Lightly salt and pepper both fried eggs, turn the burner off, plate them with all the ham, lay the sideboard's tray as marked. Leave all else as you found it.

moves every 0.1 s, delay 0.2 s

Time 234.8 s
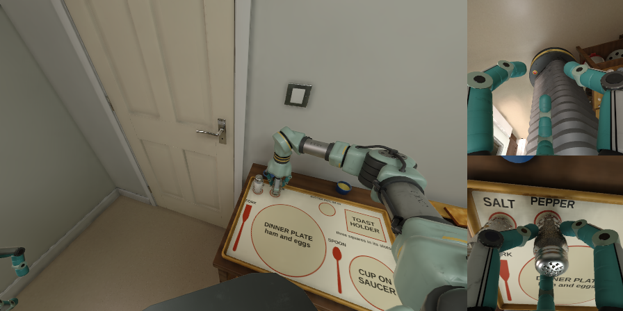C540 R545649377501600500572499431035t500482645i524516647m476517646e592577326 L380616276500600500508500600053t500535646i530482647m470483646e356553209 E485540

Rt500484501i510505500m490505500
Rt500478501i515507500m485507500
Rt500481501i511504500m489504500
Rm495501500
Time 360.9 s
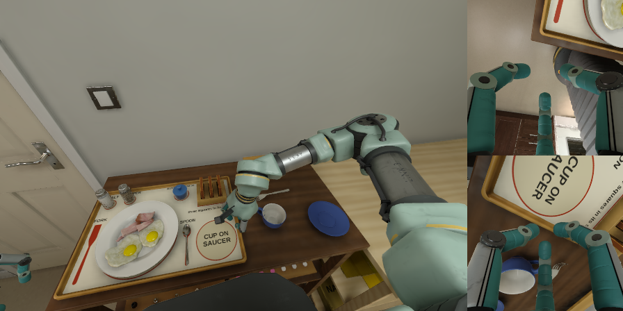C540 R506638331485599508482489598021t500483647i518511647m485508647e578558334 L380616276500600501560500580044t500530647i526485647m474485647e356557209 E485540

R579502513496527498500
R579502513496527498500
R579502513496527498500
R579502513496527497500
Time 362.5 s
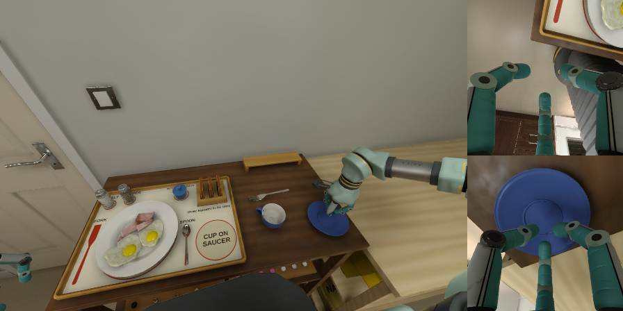C540 R591647346500600500574500567021t500483647i518511647m485508647e630559294 L380616276500600500560500580044t500530647i526485647m474485647e356558209 E485540

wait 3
R499498499
hold
hold
R499499499
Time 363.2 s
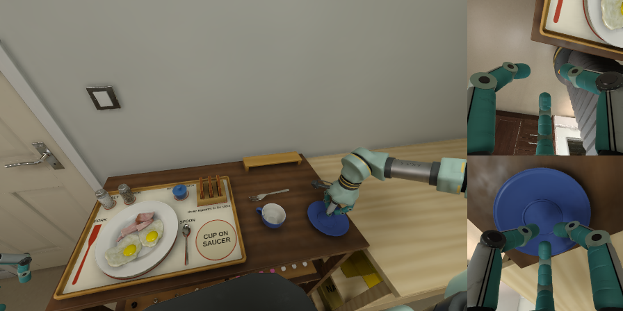C540 R591648346500600500574500567021t500483647i518511647m485508647e630559294 L380616276500600501560500580044t500530647i526485647m474485647e356558209 E485540

hold
hold
hold
Rt500495501i505502501m495503501
Rt500476505i524513505m475515505
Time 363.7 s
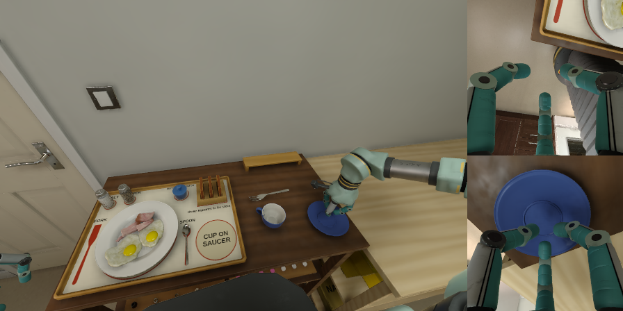C540 R591648346500600500574500567021t500483647i518511647m485508647e629559295 L380616276500600501560500580044t500530647i526485647m474485647e356558209 E485540

Rt500440500i546526501m452528502
Rt500426487i560535489m434538487
Rt500440480i554531480m441534477
Rt500465481m464521479
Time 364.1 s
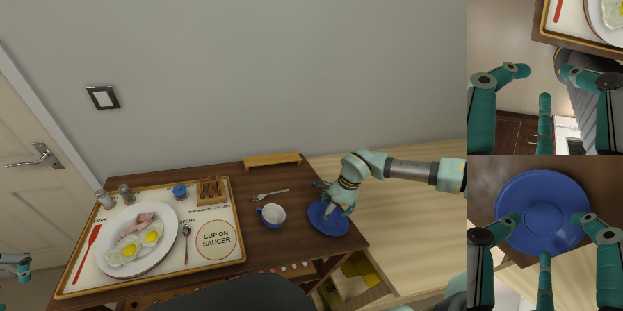C540 R591648346500600500574500567096t500442651i548528652m453527652e629559295 L380616276500600501560500580044t500530647i526485647m474485647e356558209 E485540

Rt500483488i519511485m483510486
Ri508505492
hold
Rt500498498
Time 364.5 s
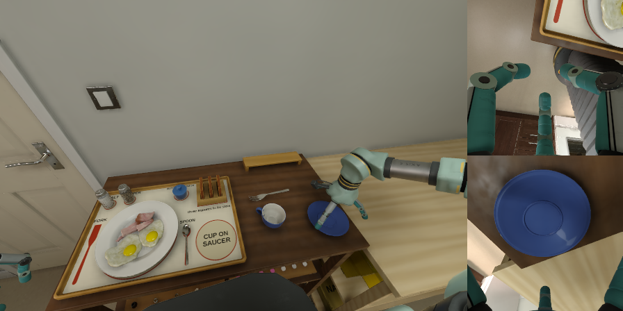C540 R591648346500600500574500567142t500393631i593553631m406554630e629559295 L380616276500600501560500580044t500530647i526485647m474485647e356558209 E485540

Rt500501500i499499501m501499501
R501501499t500510507i491495506m509495506
R501505498t500512509i489493508m511493508
R500512497t500511508i489494508m511494508
R500519496t500501501i499500500m501500500
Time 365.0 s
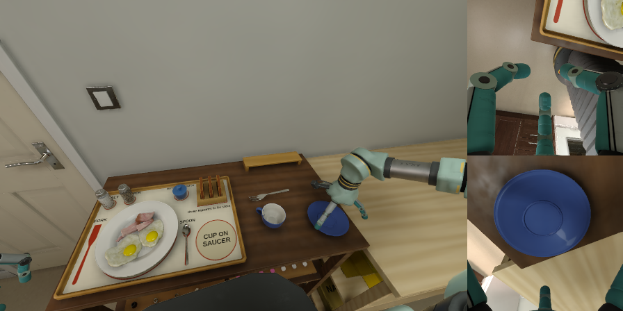C540 R591648346500600500574500567142t500396631i589552633m410552633e629559295 L380616276500600501560500580044t500530647i526485647m474485647e356558209 E485540

R500522497t500505503i495497503m505497503
R501522497t500502502i497498503m503498503
R500517498t500504503i497498503m503498503
R500511499t500503503i498499502m502499502
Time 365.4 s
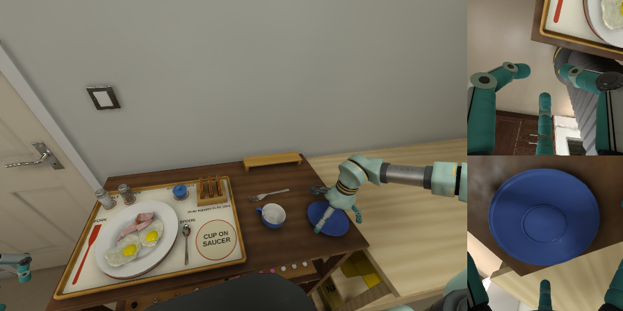C540 R591654345500600500574500567142t500403637i582548638m418548638e629561296 L380616276500600501560500580044t500530647i526485647m474485647e356558209 E485540

R500505499t500503501i496498502m504498502
Rt500508504i489493506m511494506
Rt500502501i497498502m503498502
Rt500505503i493496504m507496504
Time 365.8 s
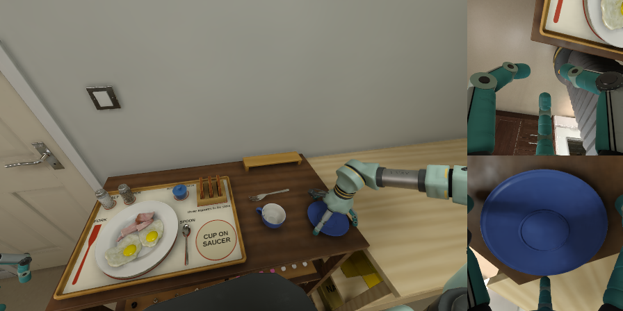C540 R591658345500600500574500567142t500408640i579545641m421546641e628563297 L380616276500600501560500580044t500530647i526485647m474485647e356558209 E485540

Rt500497499i506504497m494503497
hold
Rt500502502i493496503m507496503
Rt500513505i490494504m509495504
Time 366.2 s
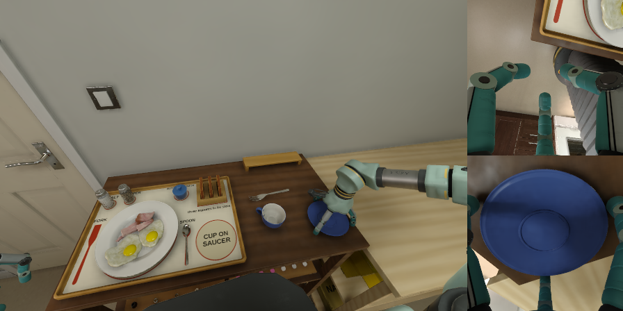C540 R591658345500600500574500567142t500410642i575544643m425544643e628563297 L380616276500600501560500580044t500530647i526485647m474485647e356557209 E485540

Rt500515505m509495504
Rt500510503i496497502m505497502
Rt500499501i491495504m509495504
Rt500503502i483490505m517490505
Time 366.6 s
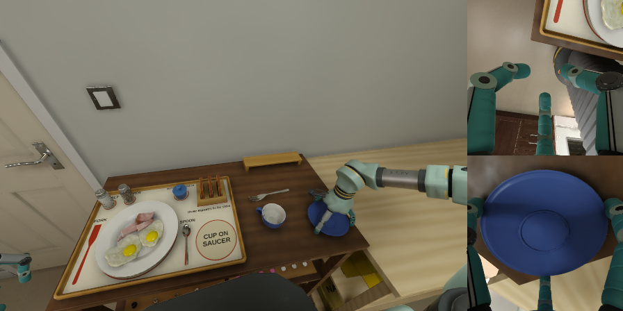C540 R591658345500600500574500567142t500419645i570541645m430541645e628563297 L380616276500600501560500580044t500530647i526485647m474485647e356558209 E485540

Rt500510504i477486506m523486506
Rt500513504i479489505m521489505
hold
hold
R500496499
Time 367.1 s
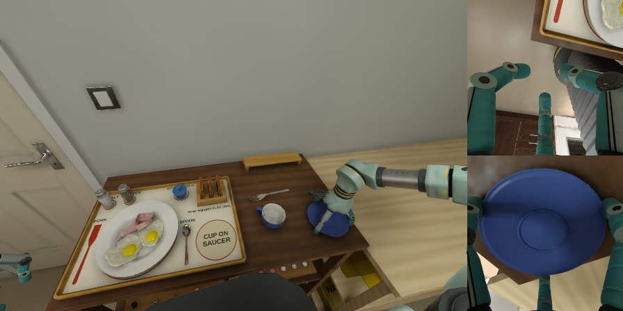C540 R591658345500600500574500567142t500417645i568539647m432538647e628563297 L380616276500600501560500580044t500530647i526485647m474485647e356557209 E485540

R500492499e500494501
R500483499
R499474499
R495466498500503500500
R489460497500507500500
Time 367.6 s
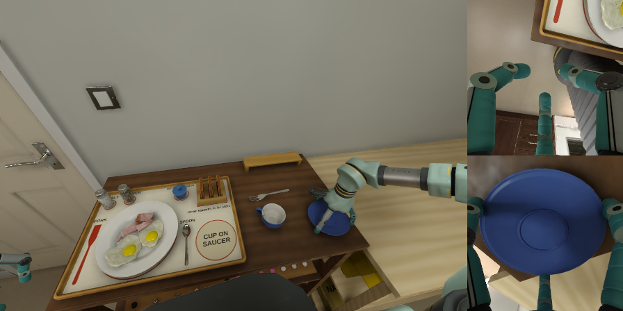C540 R591657345500600500574500567142t500417645i568539647m432538647e628562297 L380616276500600500560500580044t500530647i526485647m474485647e356557209 E485540

R476460494500515500500
R463463492500523500500i481489505m520490505
R448471489500531500500
R438480488500538500500
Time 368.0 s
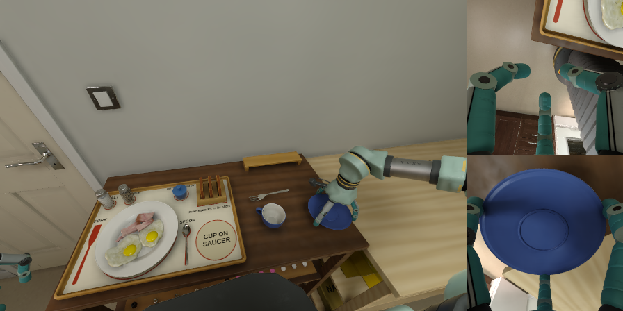C540 R586644344500600500581500559142t500417646i568539647m432538647e629558295 L380616276500600501560500580044t500530647i526485647m474485647e356558209 E485540

R431489486500542500500
R428495485500545501500
R426498484500545501500t500513504m519489505e459508545
R426499484500546501500
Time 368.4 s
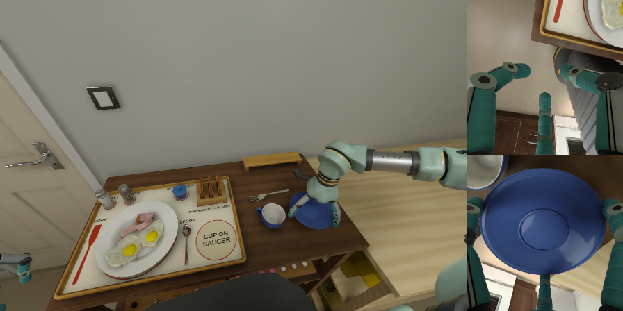C540 R566638341501600500598499520142t500417646i568538647m432538647e624558302 L380616276500600500560500580044t500530647i526485647m474485647e356558209 E485540

R427499484500546500500
R427499484500546501500
R427499484500546501500
R427499485500545501500
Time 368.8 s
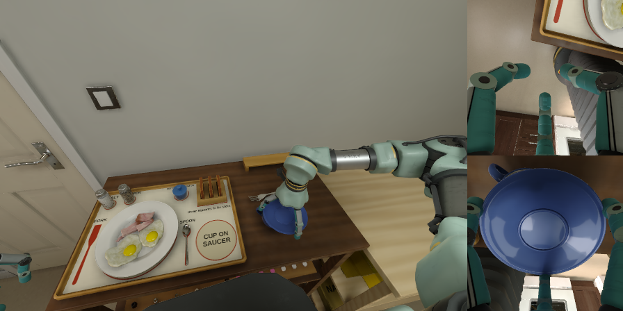C540 R544638336500600500597500475142t500417646i568538647m432538647e610561317 L380616276500600500560500580044t500530647i526485647m474485647e356557209 E485540

R427499485500545501500
R428500485500545501500
R428502485500545501500
R430506485500544501500
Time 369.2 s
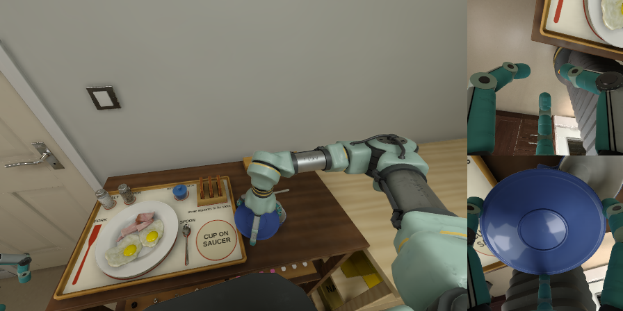C540 R517638331500600500566500425142t500417645i568538647m432538647e590568329 L380616276500600500560500580044t500530647i526485647m474485647e356557209 E485540

R437513486500540501500
R447520488500534500500
R463526491500525500500
R477528494500516500500
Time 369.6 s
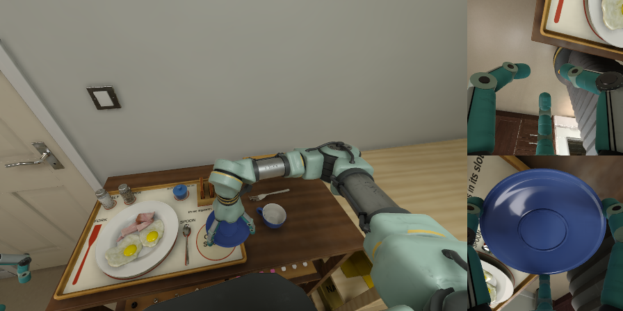C540 R494641326500600500523500403142t500417646i568538647m432538647e566578334 L380616276500600501560500580044t500530647i526485647m474485647e357557209 E485540

R490524497500508501500
R497517498
R500508499t500514504i481488504m518489504
hold
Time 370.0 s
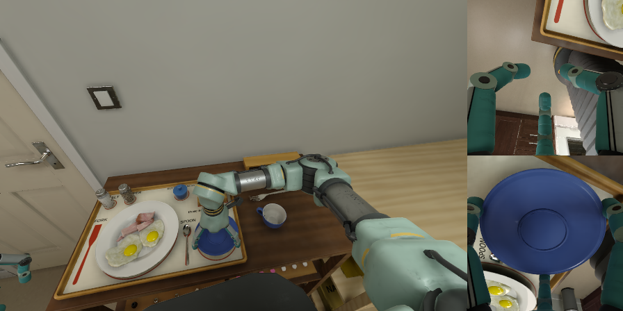C540 R486650324500600500504500400142t500417645i568538647m432538647e556587333 L381616276500600501560500580044t500530647i526485647m474485647e357557209 E485540

hold
hold
hold
hold
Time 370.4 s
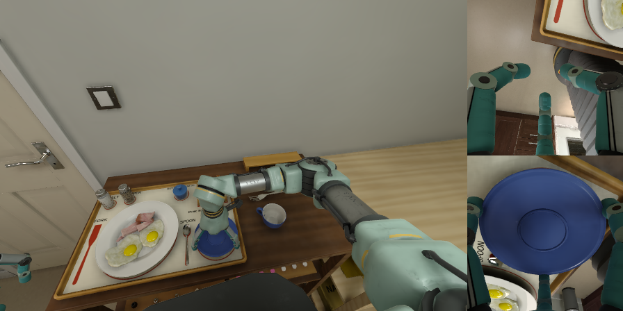C540 R485652324499600500504500400142t500416645i568538647m432538647e556588332 L381616276500600501560500580044t500530647i526485647m474485647e357557209 E485540

R502498499500501500500
R503498499
hold
hold
hold
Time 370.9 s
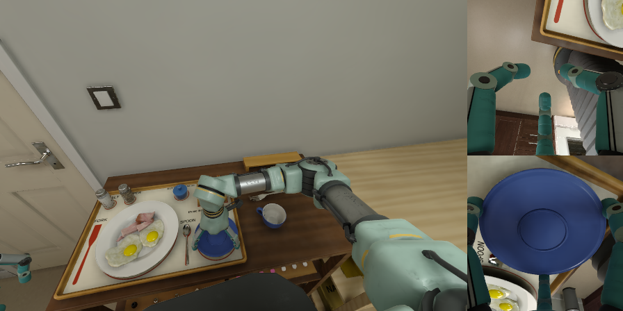C540 R486652324500600500503500400142t500416645i568538647m432538647e556588332 L381616276500600501560500580044t500530647i526485647m474485647e357557209 E485540

R501500500
R501503501
R501507501
R501509500
R501509500
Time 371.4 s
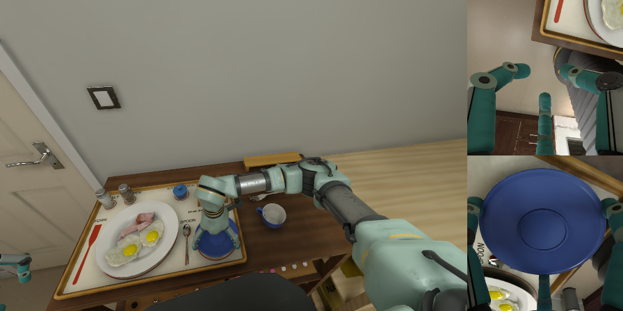C540 R486652324500600500503500400142t500416645i568538647m432538647e556589332 L381616276500600501560500580044t500530647i526485647m474485647e357557209 E485540

R501508499
R501505499
R501503499
hold
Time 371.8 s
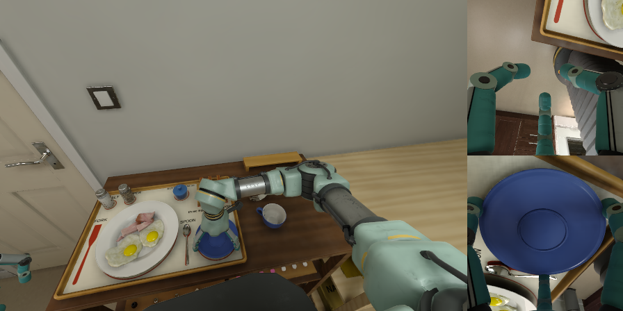C540 R486656325500600500503500400142t500416645i568538647m432538647e556591331 L381616276500600501560500580044t500530647i526485647m474485647e357557209 E485540

hold
Rt500511504i487491504m513492504
Rt500504502i496497502m504497502
Rt500499500i501500500m499500500
Rt500498500i501501500m498501500
Rt500497499i502502500m498502500
Rt500497498i503502499m497502499
Rt500496497i506504497m495504497
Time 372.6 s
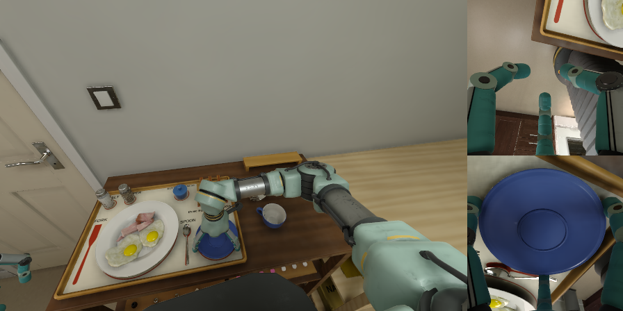C540 R486657325500600500503500400142t500413645i570539646m429539646e556591331 L381616276500600501560500580044t500530647i526485647m474485647e357557209 E485540

Rt500499499i505504497
Rm497503498
hold
hold
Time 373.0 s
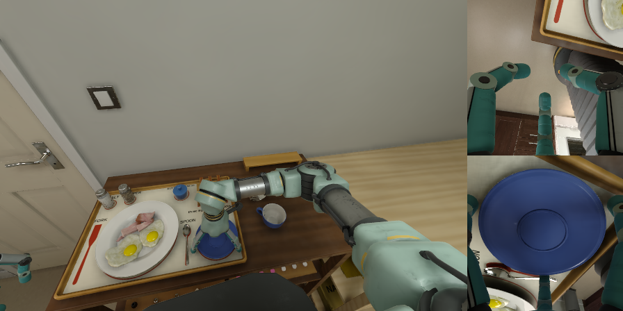C540 R486657325500600500503500400142t500410643i575543644m424542644e556591331 L381616276500600501560500580044t500530647i526485647m474485647e357557209 E485540

Rt500501500
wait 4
R501498499
R503494500
R506488501
R516480505
R528474509
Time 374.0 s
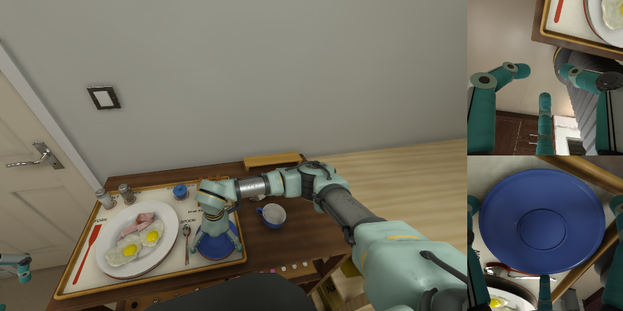C540 R486656325500600500503500400142t500412643i576544643m424543644e556591331 L381616276500600501560500580044t500530647i526485647m474485647e357557209 E485540

R544471515
R557471519
R567473522500500499500
R572476523
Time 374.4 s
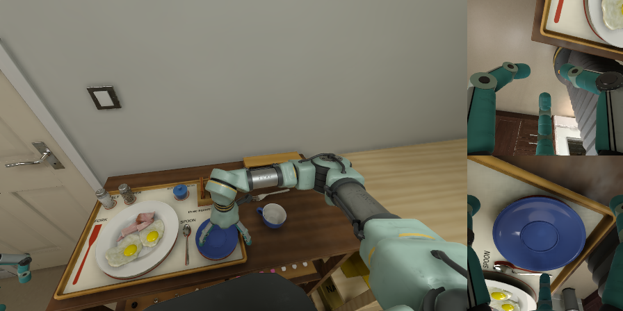C540 R493649327499600500503500400142t500412643i576544643m424543644e564586332 L381616276500600501560500580044t500530647i526485647m474485647e357557209 E485540

R573479524
R571482524
R564486521
R554491518
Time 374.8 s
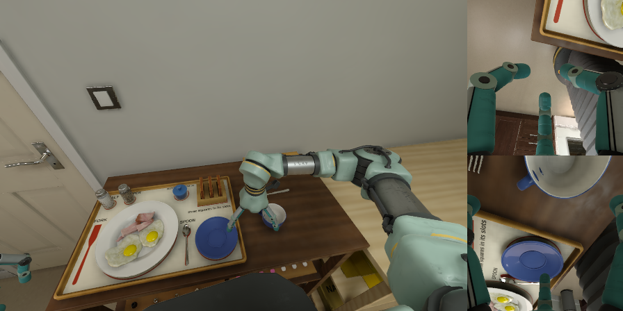C540 R518640336500600500503500400142t500412643i576544643m424543644e585577329 L380616276500600501560500580044t500530647i526485647m474485647e356557209 E485540

R539496513
R524500507
R512501503
hold
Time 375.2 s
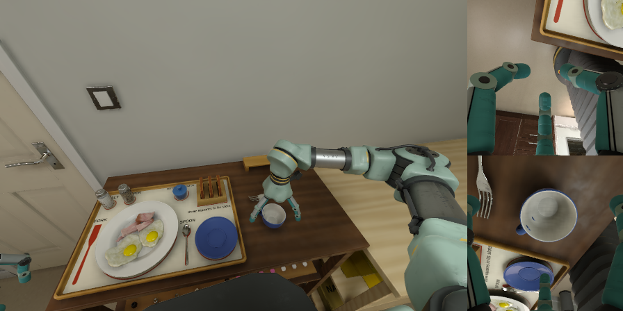C540 R535638343500600500504500400142t500412643i576544643m424543644e601572322 L380616276500600501560500580044t500530647i526485647m474485647e356557209 E485540

hold
hold
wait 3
R500499499
hold
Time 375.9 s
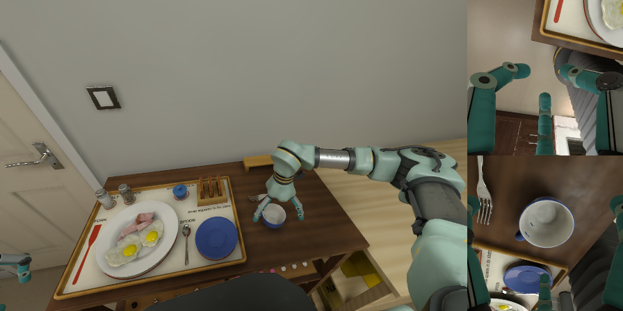C540 R537638343500600500503500400142t500412643i576544643m424543644e603571321 L380616276500600501560500580044t500530647i526485647m474485647e356557209 E485540

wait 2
R500503498t500504503i497498503m505498503
R501509498500501500500t500512504i490494503m511494503
R501518497500502500500t500512503i489494503m511494503
R501523498t500509501i490494501m509495501
R501525498501502501500t500503500i489494500m510494500
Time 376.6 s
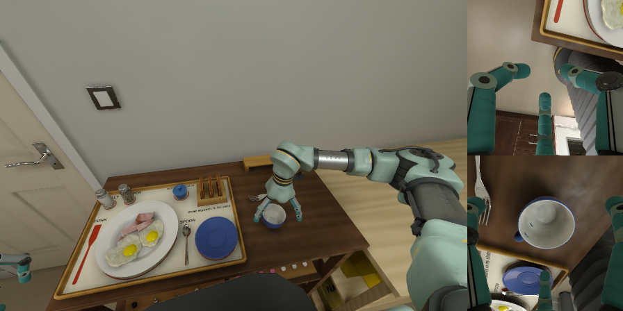C540 R537640343500600500503500400142t500419646i570540646m431540646e603572321 L380616276500600501560500580044t500530647i526485647m474485647e356557209 E485540

R500523498t500501500i489494500m510494500
R501517498t500505500i489494500m510495500
R501510499500500500500t500509500i489494500m510494500
Rt500510500i489494500m510494500
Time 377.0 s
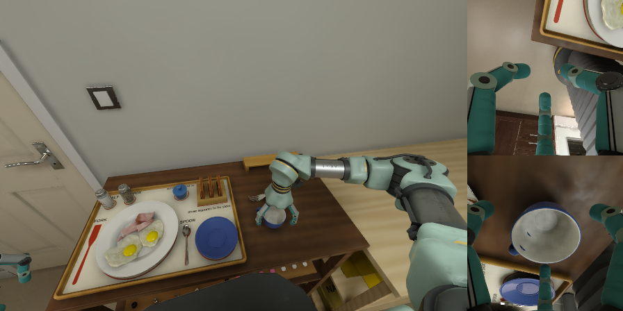C540 R537648343500600500501500400121t500425647i557533647m443533647e603577320 L380616276500600501560500580044t500530647i526485647m474485647e356557209 E485540

Rt500510500i489494500m510494500
Rt500509500i489494500m510494500
Rt500509500i490494500m510494500
Rt500509500i496497500m509495500
